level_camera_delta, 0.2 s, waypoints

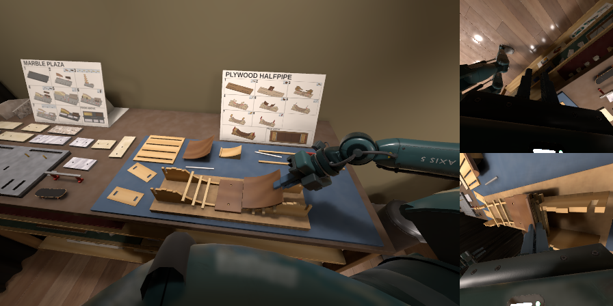R 141 409 277, -62 78 7, 77 62 -9, 2. L -500 367 66, 1 100 0, -44 0 90, 18. Base. Head -15 45. Camera 1380, 0 71 71, 100 0 0

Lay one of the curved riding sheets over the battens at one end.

R502502493500500500498 L500500500 B500500500
